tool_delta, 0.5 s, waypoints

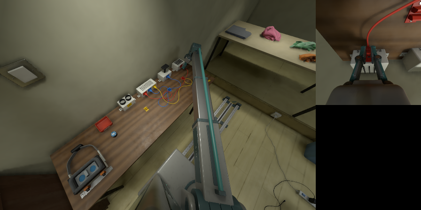R 274 719 909, -18 97 17, -70 0 -71, 12. Base. Camera 768, 0 85 53, 100 0 0

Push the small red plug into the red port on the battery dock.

R483500503500500500488
